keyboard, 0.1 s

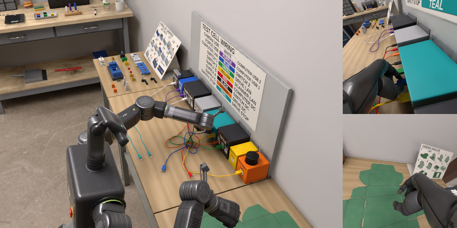R 181 941 687, 5 97 26, 98 0 -17, 11, tips 15 28 124, 15 66 126, 7 43 74, -10 40 66, -21 40 59. L 198 1132 1383, 37 91 20, 48 0 -88, 0, tips 11 -38 122, 15 -61 127, 7 -45 63, -10 -43 56, -22 -42 51. Base. Camera 1183, 0 59 81, 100 0 0

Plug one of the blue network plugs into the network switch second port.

L> x1 thumb 1 1 1
